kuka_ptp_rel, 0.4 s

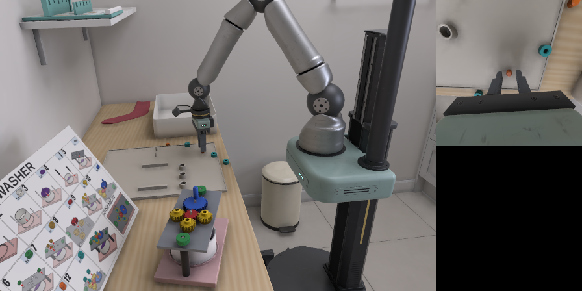R joints 35 29 17 122 -16 31 -15, 437 -151 835, 0 0 -100, 14 -99 0, 30. Torso joints 486. Base. Camera 489 995 1372, -9 -90 -42, -99 11 -3

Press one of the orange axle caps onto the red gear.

PTP_REL {A1 -0.55, A2 1.30, A3 -0.67, A4 0.01, A5 -0.64, A6 -1.30, A7 0.52}
